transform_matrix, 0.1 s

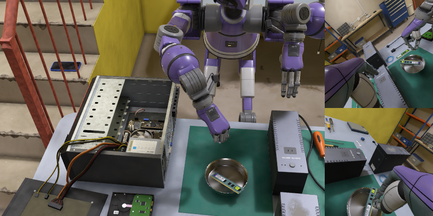R 717 -22 196, -8 8 -99, 77 64 -1, 0, tips 15 39 124, 17 56 125, 6 44 65, -10 42 57. L 551 177 309, 0 0 -100, -100 0 0, 96, tips 15 12 123, 21 -106 124, 4 -106 125, -13 -107 122. Camera 1593 -17 1194, -70 -15 -70, -15 99 -7
right matrix: -0.631 0.772 -0.076 0.717 0.768 0.635 0.081 -0.022 0.111 -0.007 -0.994 0.196; gripper: 0.000; thumb: 0.015 0.039 0.124; index: 0.017 0.056 0.125; middle: 0.006 0.044 0.065; ring: -0.010 0.042 0.057
left matrix: 0.002 -1.000 -0.001 0.551 -1.000 -0.002 0.000 0.177 0.000 0.001 -1.000 0.309; gripper: 0.096; thumb: 0.015 0.012 0.123; index: 0.021 -0.106 0.124; middle: 0.004 -0.106 0.125; ring: -0.013 -0.107 0.122

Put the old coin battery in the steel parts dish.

right matrix: -0.540 0.839 -0.059 0.728 0.835 0.544 0.084 0.004 0.103 -0.004 -0.995 0.153; thumb: 0.016 0.045 0.122; index: 0.018 0.049 0.123; middle: 0.006 0.044 0.066
left matrix: 0.002 -1.000 -0.001 0.551 -1.000 -0.002 0.000 0.176 0.000 0.001 -1.000 0.309
